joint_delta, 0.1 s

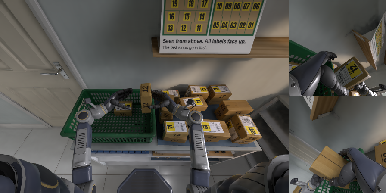R joints -24 2 31 98 82 -61 11, 474 -31 290, 0 100 -2, 100 0 -1, 89, tips 14 -1 124, 21 104 124, 4 103 125, -13 103 121, -28 99 105. L joints 57 6 -46 96 88 -65 10, 480 81 292, 0 -100 -2, -100 0 0, 96, tips 15 16 121, 21 -110 122, 4 -110 123, -13 -110 119, -28 -109 99. Torso joints 652. Base. Head 0 50. Camera 111 0 749, 64 0 -77, 0 -100 0

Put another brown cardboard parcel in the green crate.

R495501495490512518489485t501528499i499487504m500490501r500493502l500501500 L495496498495510508493499t500499500i500500500m500500500r500500500l500500499 B500500500
